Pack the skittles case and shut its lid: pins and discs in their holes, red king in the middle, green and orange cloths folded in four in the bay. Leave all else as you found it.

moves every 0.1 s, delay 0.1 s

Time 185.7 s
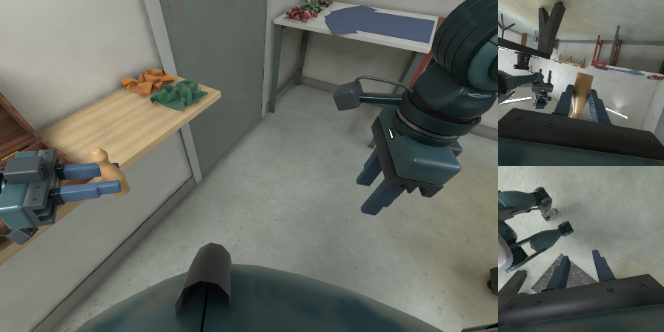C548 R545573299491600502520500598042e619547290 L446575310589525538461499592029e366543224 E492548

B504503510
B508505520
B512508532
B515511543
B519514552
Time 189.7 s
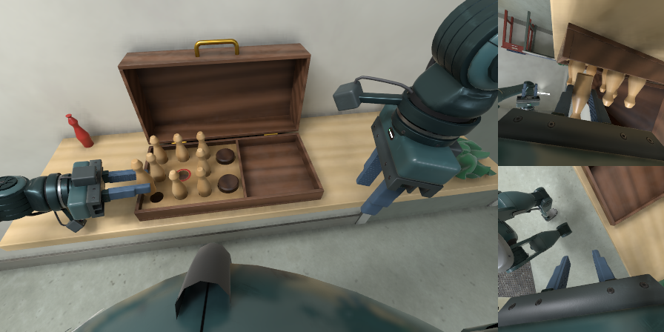C548 R545573299491600502520500598042e619547290 L447599326589525538461499592029e371564239 E492548

L500505502
hold
hold
hold
L502503500
L503506500
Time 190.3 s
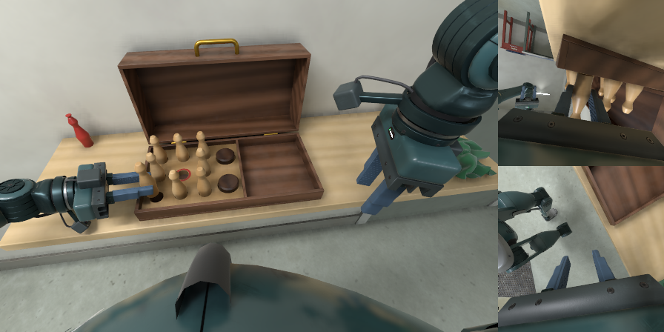C548 R545573299491600502520500598042e619547290 L447601326589525538461499592029e372566240 E492548

L503509500e504510499
L501509500e504511498
L500508500e503509498
L500508500e503508498
L500508500e503508498
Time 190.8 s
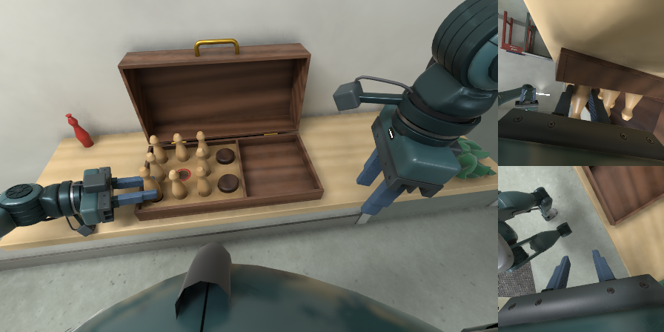C548 R545573299491600502520500598042e619547290 L448605326589525538461499592029e373570239 E492548

L500508500e503507498
hold
L500501500500500500512
hold
hold
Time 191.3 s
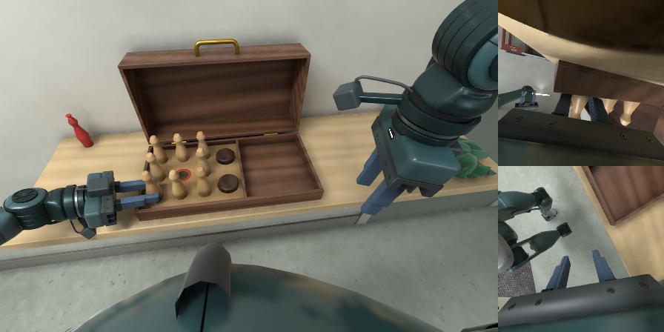C548 R545573299491600502520500598042e619547290 L448608326589525538461499592034e374572239 E492548

hold
hold
hold
L496498498
L492496496
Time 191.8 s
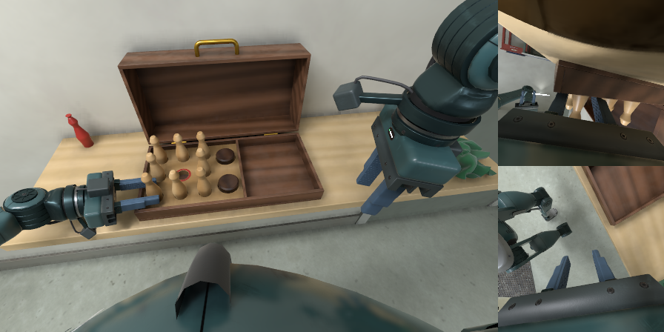C548 R545573299491600502520500598042e619547290 L448607326589525538461499592041e374572238 E492548

L486493494e497498489
L483491493e498499486
L481490493e497497486
L481489495e496492490
L481489498502503503500
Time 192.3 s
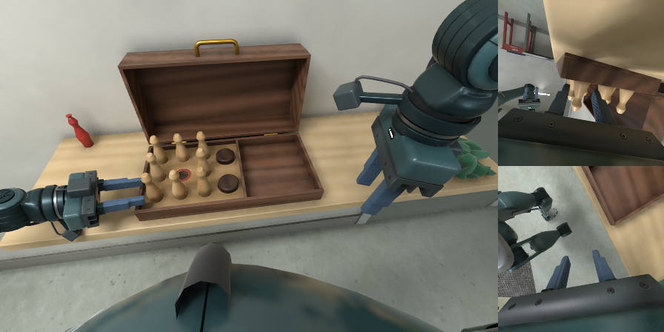C548 R545573299491600502520500598042e619547290 L440603323589525538461499592041e372570232 E492548

L480487501504507507500
L480486505506509510500
L480485508507511511500
L481485509507512512500
L480485510507512512500
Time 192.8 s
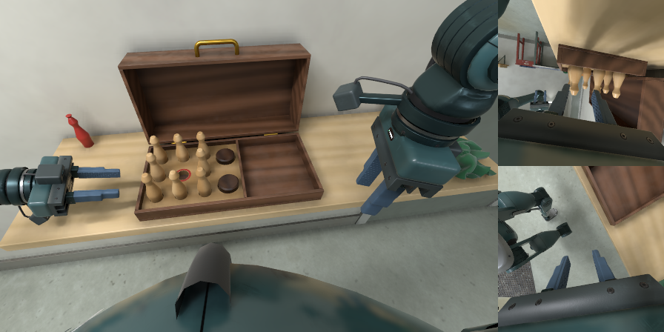C548 R545573299491600502520500598042e619547290 L429596325589536527476486596041e371566238 E492548

L480486510507511512500
L480486510507511512500
L480487511507511512500
L481488512507512512505
L482491513507512512500
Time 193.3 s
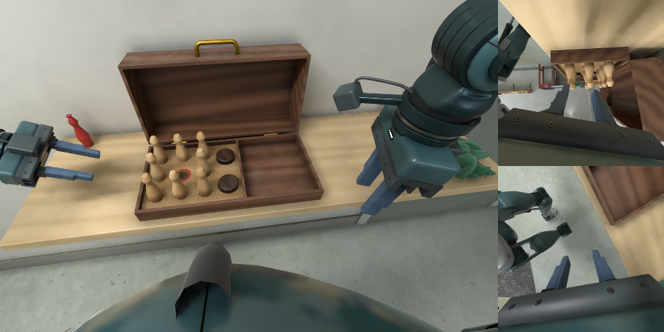C548 R545573299491600502520500598042e619547290 L418589330584552515501472596041e373564249 E492548

L484494512507511512500
L486496511507511512500
L487497510507511513500
L487498511507511513500
L487499512507511512500
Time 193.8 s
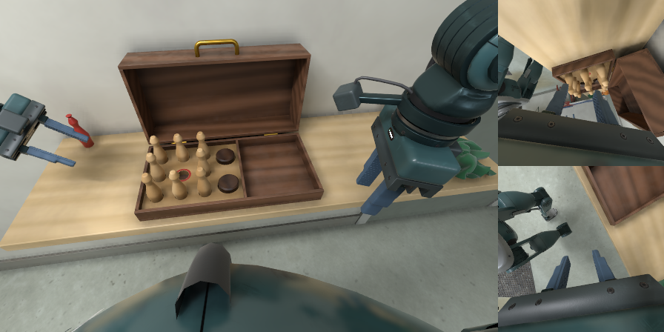C548 R545573299491600502520500598042e619547290 L410586336572569506528463589046e377560261 E492548

L487499512507512512500
L487500512507512512500
L487500513507511512500
L487500513507511512500
L487500514507511513500
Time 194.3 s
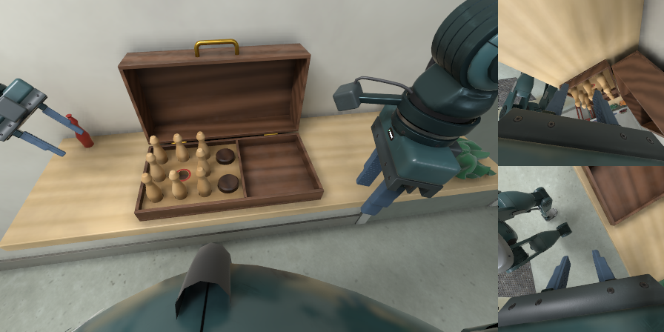C548 R545573299491600502520500598042e619547290 L403586342557582502553462576046e381555270 E492548

L486500514507511513500
L486499514507511512500
L487499514507512512500
L487499514508512512500
L487500514508511512500
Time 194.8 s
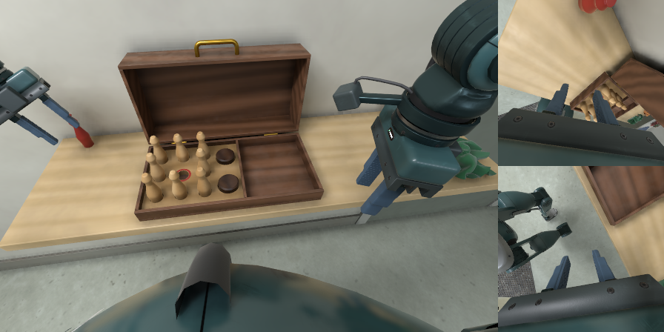C548 R545573299491600502520500598042e619547290 L396585350537593502576468557046e385550277 E492548

L486500514507511512500
L486499515507511512500
L486498515507511512500
L486498514507511512500
L487499514507512513500
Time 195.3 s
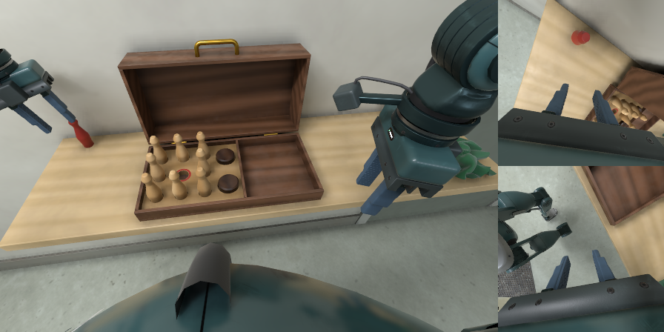C548 R545573299491600502520500598042e619547290 L388585357517598509591480537046e388547280 E492548

L487499515508511513500
L488499516508511512500
L489500516507511511500
L491502517504508508500
L492505518502504504500
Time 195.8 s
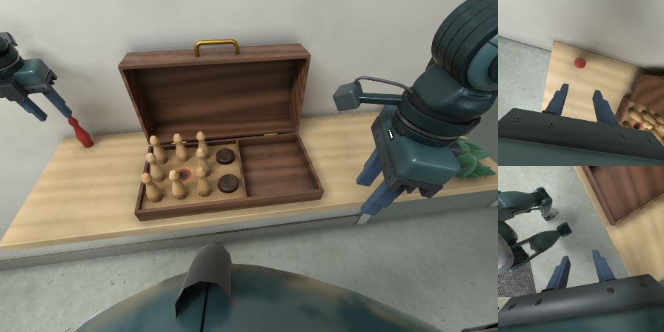C548 R545573299491600502520500598042e619547290 L383584364500598519598496517046e389546281 E492548

L495507520501501502500
L497509520501500501500
L498508516
L498505511
L499502506
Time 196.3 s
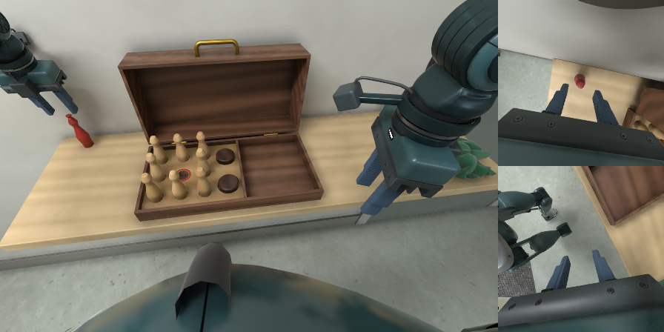C548 R545573299491600502520500598042e619547289 L380588374497598521599500514046e400543291 E492548

hold
hold
hold
L500506500
L500513501
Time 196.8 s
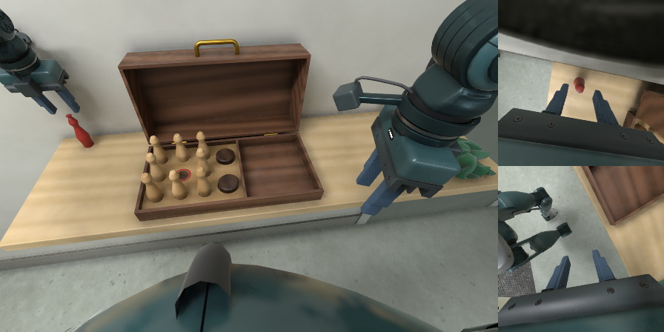C548 R545573299491600502520500598042e619547290 L380589375497598521599500514046e401543292 E492548

L500520501
L500525501
L500527501
L500528501
L500527502
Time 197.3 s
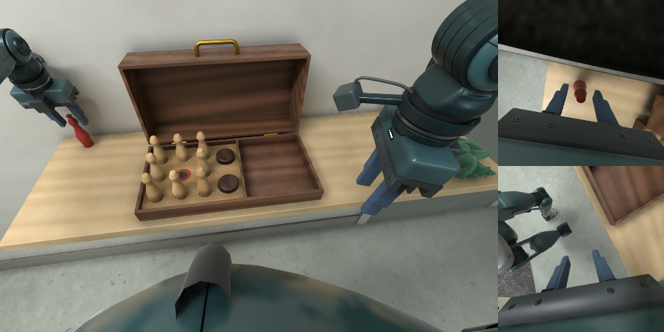C548 R545573299491600502520500598042e619547290 L380602376497598521599500514046e403549292 E492548

L499527501
L500521502
L500516501
L500508501
hold
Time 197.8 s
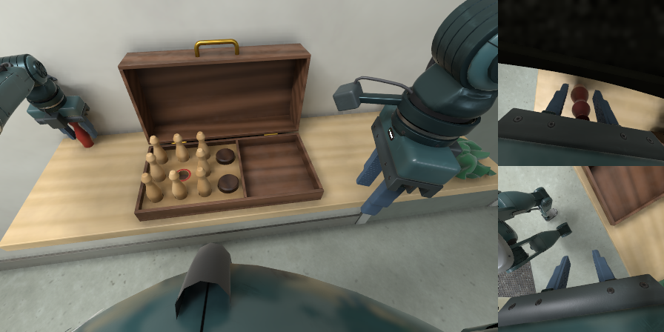C548 R545573299491600502520500598042e619547290 L379612376497598521599500514046e409551295 E492548

hold
L500499500500500500493
L500500500
L500500500
L500500500500500500493
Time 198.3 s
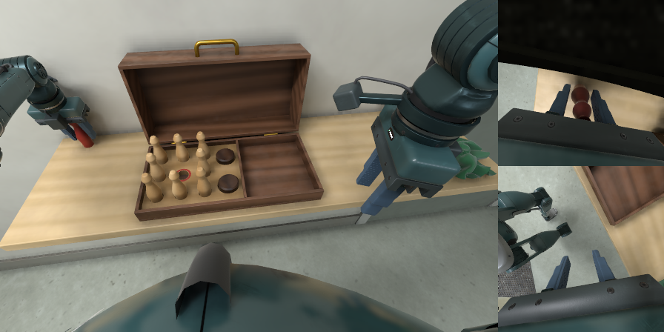C548 R545573299491600502520500598042e619547290 L379612376497598521599500514039e410551296 E492548

hold
L500500500500500500493
hold
hold
hold
L500500500500500500493
L500500500500500500504
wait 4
L501498499
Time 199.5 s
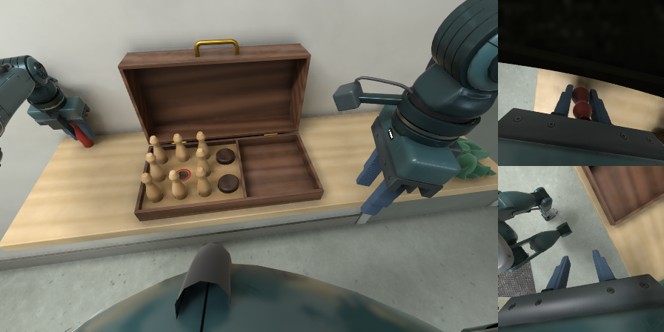C548 R545573299491600502520500598042e619547290 L379612376497598521599500514030e410551296 E492548

L503496497
L506494491e468508480
L511494486
L517497479
L522498476
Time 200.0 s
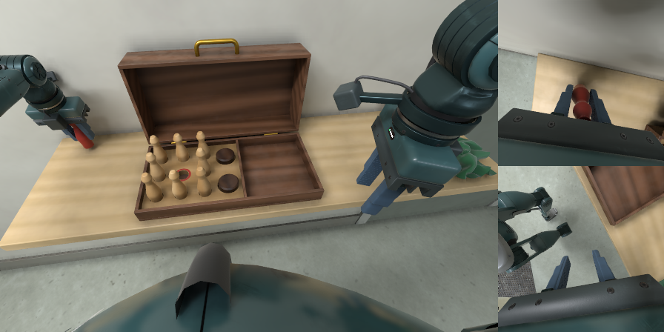C548 R545573299491600502520500598042e619547290 L384609371496598521599501514030e395555285 E492548

L524498473
L524499472
L524499472
L524498474
L523496475
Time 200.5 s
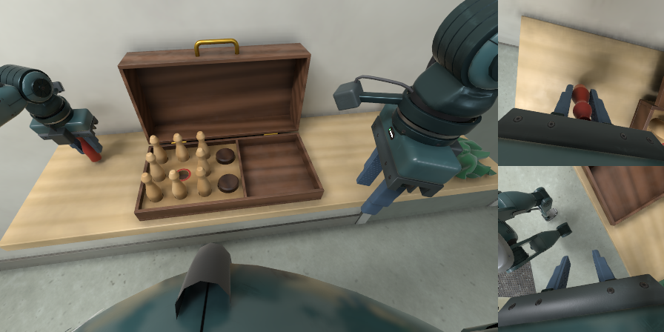C548 R545573299491600502520500598042e619547290 L396608357496598521599501514030e384558272 E492548

L522494477499501499500
L521488481500505499500
L519481485500509499500
L517475489500512500500
L516471491499513500500
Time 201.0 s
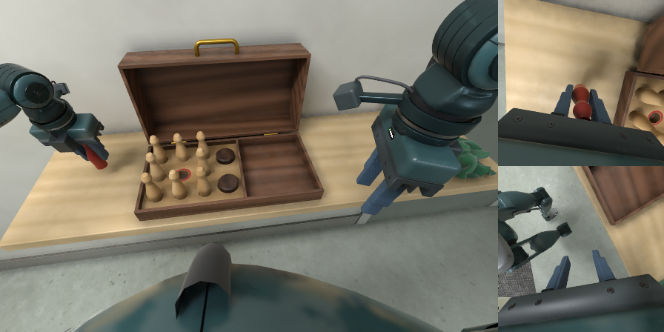C548 R545573299491600502520500598042e619547290 L407601347499598522600500503030e380557267 E492548

L516469492500514500500
L515468493500514500500
L516469493500514500500e500487504
L518472493499514500500e501487505
L522477494500513500500
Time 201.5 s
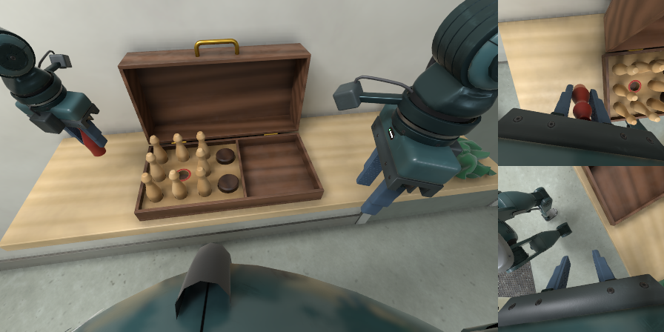C548 R545573299491600502520500598042e619547290 L416585343505598521597500477030e379551269 E492548

L527483496500512500500
L533489498500511500500
L537495499500511500500
L541498500500511500500
L542500500500510500500
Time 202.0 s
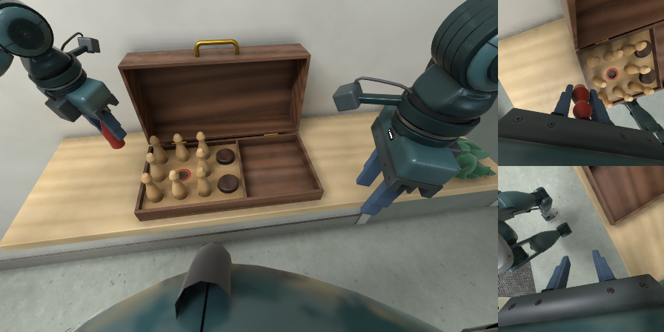C548 R545573299491600502520500598042e619547290 L433580343509598520591501458030e385550277 E492548

L542500500500510500500
L541500500500510499500
L540501501500510499500
L537504501500510500500e518499516
L526509500500507500500
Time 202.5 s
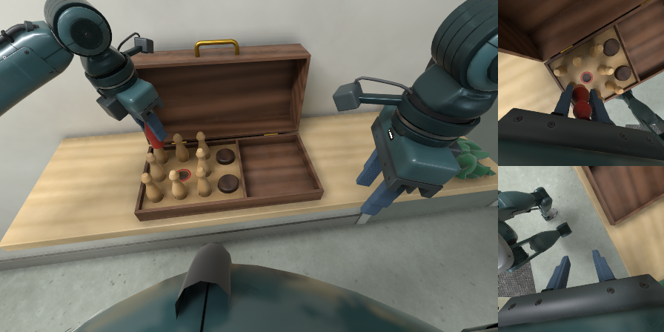C548 R545573299491600502520500598042e619547290 L455581343512598517581500442030e395551287 E492548

L514515500
L505520500
L501522500
L500523500
L500523500
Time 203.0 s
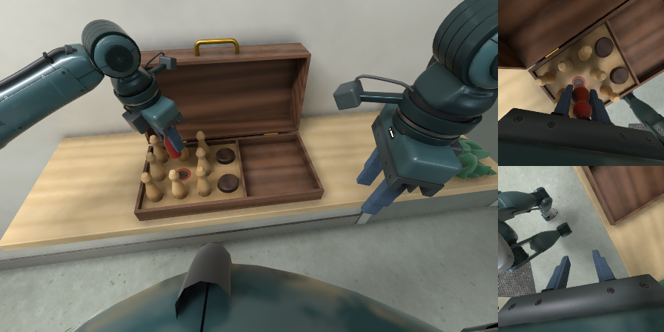C548 R545573299491600502520500598042e619547290 L458590343513598517580500440030e397555287 E492548

L500524500
L499523500
L499518500
L500513500
L500507500
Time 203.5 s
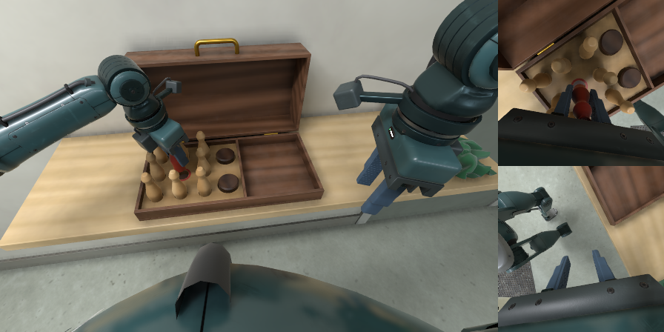C548 R545573299491600502520500598042e619547290 L458601343513598517580500440030e397560285 E492548

hold
hold
hold
L500504500
L500508499
L500510499
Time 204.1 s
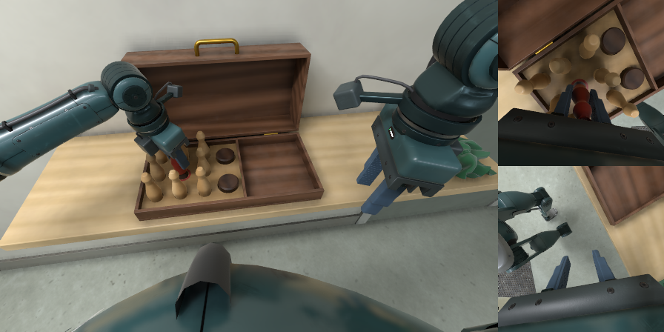C548 R545573299491600502520500598042e619547290 L458603343513598517580500440030e397561285 E492548

L500508500
L499508501
L500509500
L500509500
L500508500
